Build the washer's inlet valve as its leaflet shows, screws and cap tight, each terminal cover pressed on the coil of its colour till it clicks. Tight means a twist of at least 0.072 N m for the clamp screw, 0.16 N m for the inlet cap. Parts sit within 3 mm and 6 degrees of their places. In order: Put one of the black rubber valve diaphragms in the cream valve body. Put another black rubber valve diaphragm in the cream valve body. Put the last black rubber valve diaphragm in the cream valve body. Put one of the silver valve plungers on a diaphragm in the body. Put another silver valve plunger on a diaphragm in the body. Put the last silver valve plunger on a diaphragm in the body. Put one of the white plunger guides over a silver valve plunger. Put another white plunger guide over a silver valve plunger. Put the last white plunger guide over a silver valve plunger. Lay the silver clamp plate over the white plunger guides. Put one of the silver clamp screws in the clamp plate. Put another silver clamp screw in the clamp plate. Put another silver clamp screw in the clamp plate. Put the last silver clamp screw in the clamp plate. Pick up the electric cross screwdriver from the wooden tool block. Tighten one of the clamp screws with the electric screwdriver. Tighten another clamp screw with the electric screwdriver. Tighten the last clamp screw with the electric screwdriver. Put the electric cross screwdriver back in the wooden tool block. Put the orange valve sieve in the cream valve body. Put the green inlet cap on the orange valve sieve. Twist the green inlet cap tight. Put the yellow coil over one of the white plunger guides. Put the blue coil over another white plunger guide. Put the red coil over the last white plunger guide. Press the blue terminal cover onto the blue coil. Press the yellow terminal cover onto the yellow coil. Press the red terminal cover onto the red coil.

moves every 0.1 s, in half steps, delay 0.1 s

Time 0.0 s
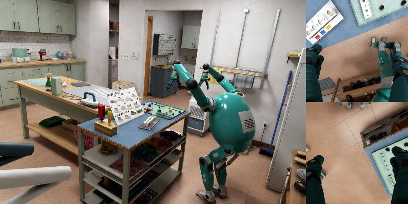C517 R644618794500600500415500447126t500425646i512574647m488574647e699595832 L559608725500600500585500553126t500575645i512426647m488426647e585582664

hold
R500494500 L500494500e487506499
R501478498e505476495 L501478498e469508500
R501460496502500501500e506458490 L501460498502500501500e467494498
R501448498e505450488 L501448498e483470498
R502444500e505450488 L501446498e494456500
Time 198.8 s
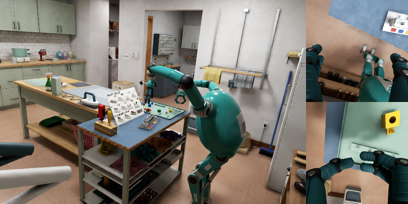C517 R588667802500600500404500528012t500485631i512514633m488514632e663607799 L503607626500600500523500597126t500575645i512426647m488426647e558561576

Rt500450509i500547509m500548509
Rt500463500i500533501
Ri500521498m500521498
Ri500510498
hold
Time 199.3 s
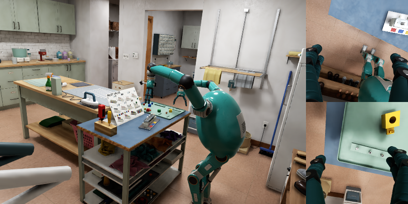C517 R588667802500600500404500528125t500427646i512569648m488569648e663607799 L503607626500600500523500597126t500575645i512426647m488426647e558561576

Rt500504500i500497499m500497499
Rt500512500i500489500m500488500
Rt500512500i500489500
Rt500510499i500489499m500490499
Rt500507499i500489499m500490499
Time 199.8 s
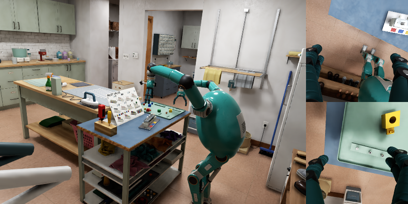C517 R588667802500600500404500528110t500436646i512563647m488563647e663607799 L503607626500600500523500597126t500575645i512426647m488426647e558561576

Rt500505500i500489500m500490500
Rt500505500i500487500m500488500
Rt500506500i500487500m500488500
Rt500508500i500488500m500489500
Rt500508500i500488500m500488500
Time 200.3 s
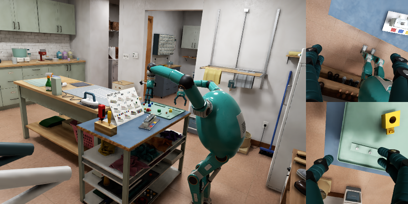C517 R588667802500600500404500528083t500446646i512545646m488547647e663607799 L503607626500600500523500597126t500575645i512426647m488426647e558561576

Rt500509500i500488500m500488500
Rt500509500i500488500m500488500
Rt500509500i500488500m500488500
Rt500511500i500488500m500488500
Rt500512500i500488500m500488500
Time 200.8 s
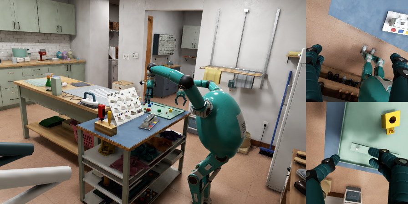C517 R588667802500600500404500528052t500459646i512527647m488530647e663607799 L503607626500600500523500597126t500575645i512426647m488426647e558561576

Rt500512500i500495500m500489500
Rt500512500i500495500m500494500
Rt500513500m500496500
Rt500504499i500496499m500496499
Rt500513495i500488496m500488496
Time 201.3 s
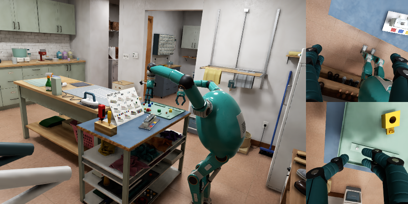C517 R588667802500600500404500528022t500477646i512516647m488516647e663607799 L503607626500600500523500597126t500575645i512426647m488426647e558561576

Rt500503499i500499499m500498499
Rt500512496i500493497m500493497
R500498500t500498502i500505502m500506502
Rt500502500i500499500m500499500
Rt500495503i500506502m500506502
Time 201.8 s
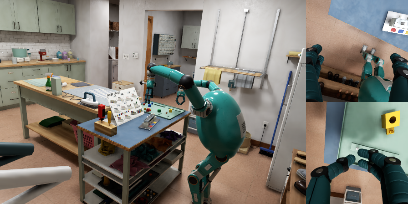C517 R588667802500600500404500528004t500488643i512510644m488509644e663607799 L503607626500600500523500597126t500575645i512426647m488426647e558561576

hold
hold
R500498500
hold
hold
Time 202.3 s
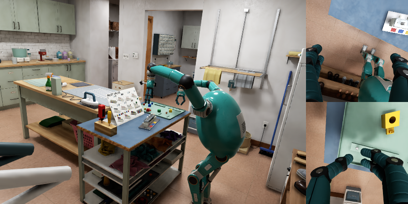C517 R588667802500600500404500528014t500484645i512515646m488515646e663607799 L503607626500600500523500597126t500575645i512426647m488426647e558561576

hold
hold
hold
R500498500
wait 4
R500498500
hold
hold
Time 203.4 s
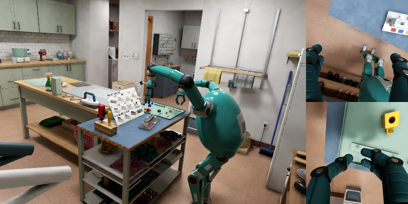C517 R588666802500600500404500528014t500484645i512515646m488515646e663607799 L503607626500600500523500597126t500575645i512426647m488426647e558561576

hold
hold
R500498500
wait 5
R500498500
hold
hold
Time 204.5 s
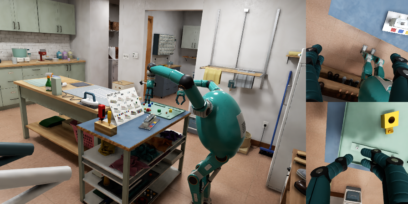C517 R588666802500600500404500528014t500484645i512515646m488515646e663606799 L503607626500600500523500597126t500575645i512426647m488426647e558561576

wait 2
R500504500500504500500
R500530500500520500500
R500558500500536500500
R500568500500540500500
R499558502500534500500
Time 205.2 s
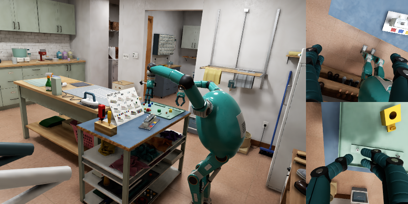C517 R588672802500600500409500541014t500484645i512515646m488515646e663609799 L503607626500600500523500597126t500575645i512426647m488426647e558561576

R500546500500520500500
R500536500
R500520500
hold
hold
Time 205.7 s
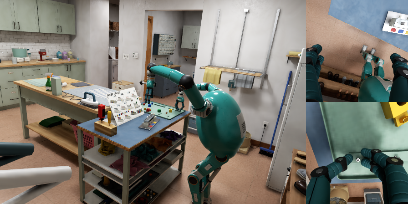C517 R588683803500600500417500556014t500484645i512515646m488515646e662613799 L503607626500600500523500597126t500575645i512426647m488426647e558561576

hold
Rt500507500i500516501m500495500
hold
Ri500516500
hold
Rt500502500m500498500
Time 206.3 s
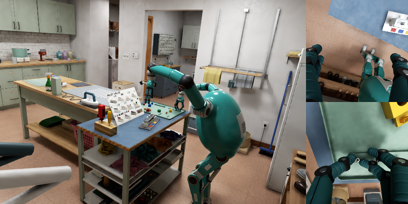C517 R588683803500600500417500556014t500490646i512530647m488511647e662613799 L503607626500600500523500597126t500575645i512426647m488426647e558561576

Rt500503500m500496500
Rt500503499m500495500
Rt500503499m500494499
Rt500503498m500494498
Rm500494497
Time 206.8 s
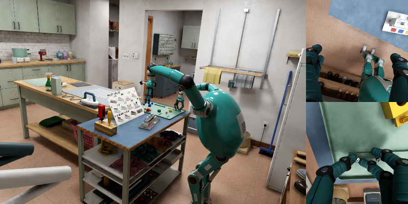C517 R588683803500600500417500556014t500491646i512534647m488510648e662613799 L503607626500600500523500597126t500575645i512426647m488426647e558561576

hold
hold
R500490500
R500478500
R500464500
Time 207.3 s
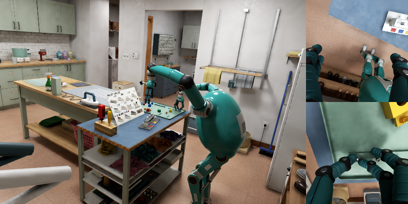C517 R588683803500600500417500556014t500491645i512534647m488509647e662613799 L503607626500600500523500597126t500575645i512426647m488426647e558561576

R500460500t500498501m500504501
R500472500
hold
hold
R500496500500542500500t500495500i500498500m500505500
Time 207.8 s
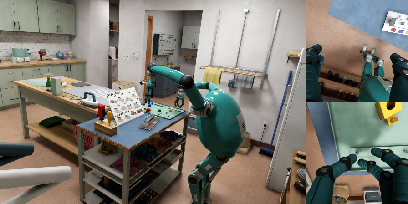C517 R588675803500600500417500556013t500491645i512534647m488509646e663610799 L503607626500600500523500597126t500575645i512426647m488426647e558561576

R500492500500584500500t500494500i500490500
R500490500500600500500i500488500
R501492503500600500500i500488500
R501494503500600500500i500488500
R500494504500602500500t500503499i500499499m500498499e500494500
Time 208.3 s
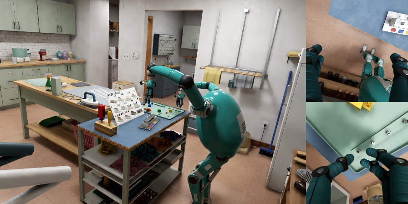C517 R588674803500600500470500595016t500486645i512524647m488513646e663610799 L503607626500600500523500597126t500575645i512426647m488426647e558561576

R500498504500602500500t500513495i500493497m500490497
R501502507500602500500t500501500i500497500m500501500
R501504507500600500500t500506497i500491498m500495498
R501506507500594500500t500493503i500497502m500505502e498494499
R501506503500560500500
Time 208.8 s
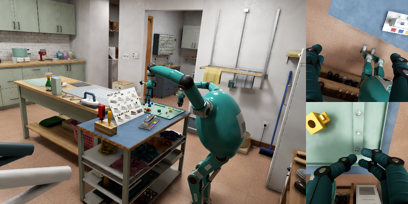C517 R588673804500600500559500581004t500491643i512515645m488510645e663610799 L503607626500600500523500597126t500575645i512426647m488426647e558561576

Ri500501501m500504502
R500502500
Rt500499500
Ri500511500
Ri500517501
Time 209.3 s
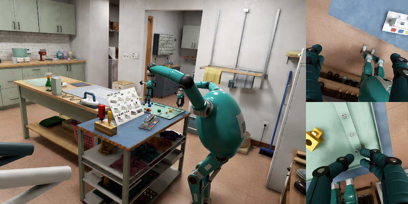C517 R588674805500600500578500563010t500486646i512514646m488513647e663609799 L503607626500600500523500597126t500575645i512426647m488426647e558561576

Ri500517501
Ri500518500
Ri500517499
hold
hold
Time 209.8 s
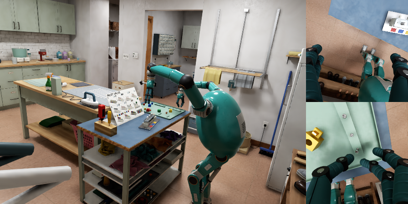C517 R588674805500600500578500563023t500486645i512540647m488513647e663609799 L503607626500600500523500597126t500575645i512426647m488426647e558561576

hold
Ri500501500
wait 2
R500514500
R497528501
R497536501
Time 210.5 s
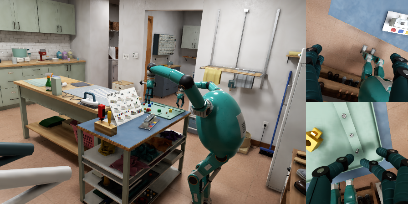C517 R588676805500600500578500563026t500486645i512544646m488513647e663609799 L503607626500600500523500597126t500575645i512426647m488426647e558561576

R498534499
R500530500
R500524500
R500516500
hold
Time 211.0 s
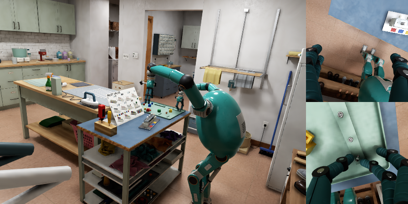C517 R588684805500600500578501563026t500486645i512544646m488513647e662613799 L503607626500600500523500597126t500575645i512426647m488426647e558561576

hold
hold
Rt500505500m500499500
Rm500494500
Rm500491500
Rt500503500m500490500
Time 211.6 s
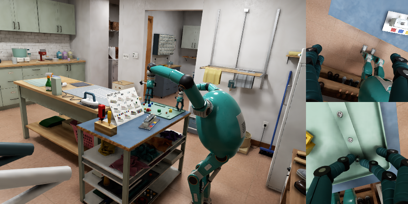C517 R588684805500600500578501563022t500489646i512544646m488511647e662613799 L503607626500600500523500597126t500575645i512426647m488426647e558561576

Rt500504499
Rt500506498m500494498
Rt500507497m500496496
Rt500508496m500499496
Rt500508496m500502497
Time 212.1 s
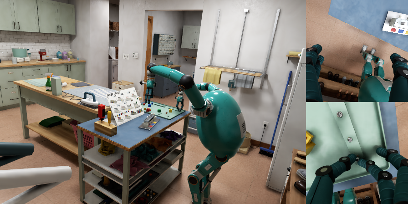C517 R588684805500600500578500563019t500490646i512544646m488508648e662613799 L503607626500600500523500597126t500575645i512426647m488426647e558561576

Rt500507497m500500496
Rt500504499m500497497
Rt500500501m500493498
Rt500497502m500490500
R501498503t500495502m500489501
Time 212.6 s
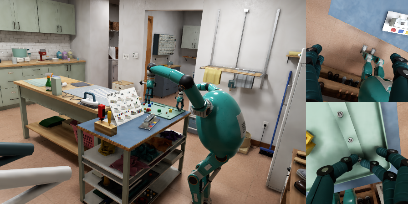C517 R588684805499600500578501563017t500494645i512544646m488513645e662613799 L503607626500600500523500597126t500575645i512426647m488426647e558561576

hold
R498500504
R498500504
hold
R499500502t500505498m500505499
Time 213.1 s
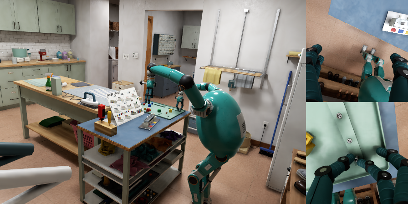C517 R588684805500600500578501563021t500487647i512544646m488506648e662613799 L503607626500600500523500597126t500575645i512426647m488426647e558561576

Rt500509496m500510498
Rt500512494m500510498
Rt500511494m500509498
Rt500506497m500502499
Rt500498500m500494500
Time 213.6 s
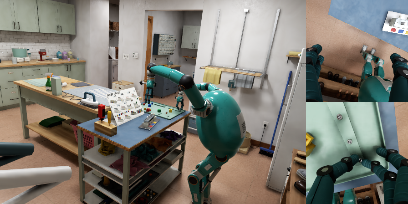C517 R588684806499600500578501563017t500496642i512544646m488517646e662613799 L503607626500600500523500597126t500575645i512426647m488426647e558561576

Rt500490503m500489501
Rt500484505m500490501
Rt500483505
Rt500492503m500496500
Rt500504500
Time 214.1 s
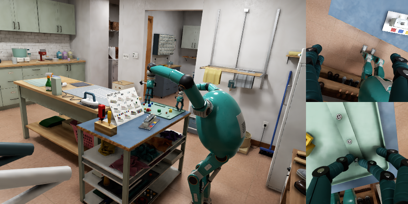C517 R588684806500600500578501563026t500483646i512544646m488509647e662613799 L503607626500600500523500597126t500575645i512426647m488426647e558561576

Rt500508498
Rt500507498
Rt500505498
Rt500507498
Rt500508498
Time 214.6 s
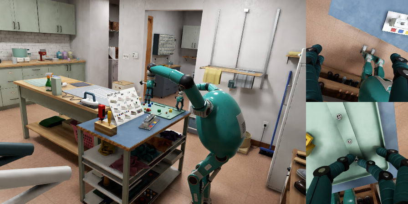C517 R588684806500600500578501563021t500488646i512544646m488508647e662613799 L503607626500600500523500597126t500575645i512426647m488426647e558561576

Rt500508498
hold
Rt500503499
R499502502t500499500
R497502501
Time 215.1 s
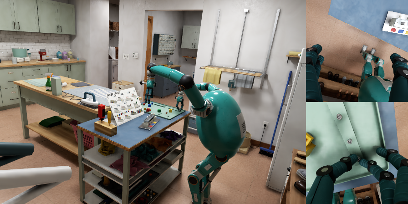C517 R588684806499600500578501563017t500493645i512544646m488511648e662613799 L503607626500600500523500597126t500575645i512426647m488426647e558561576

R497502501
Rt500497500
Rt500497500
Rt500497500
R500502500t500499500
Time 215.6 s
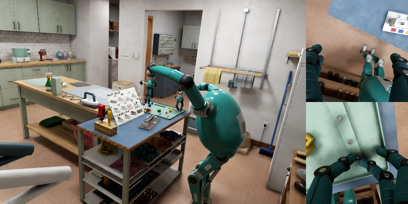C517 R587684806500600500578500563021t500488645i512544646m488509647e661613799 L503607626500600500523500597126t500575645i512426647m488426647e558561576

Rt500502499
Rt500505499
Rt500507499
Rt500501500i500490500m500506500
Rt500498500m500509500
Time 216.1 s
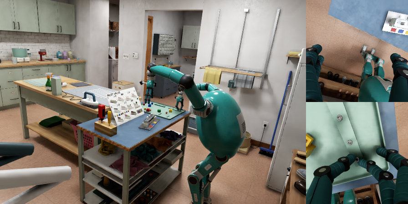C517 R587684806500600500578501563020t500489645i512544646m488509647e661614799 L503607626500600500523500597126t500575645i512426647m488426647e558561576

Rt500494500m500510499
Rm500507500
Rt500498500m500502501
Rm500496501
Rt500501500m500494500
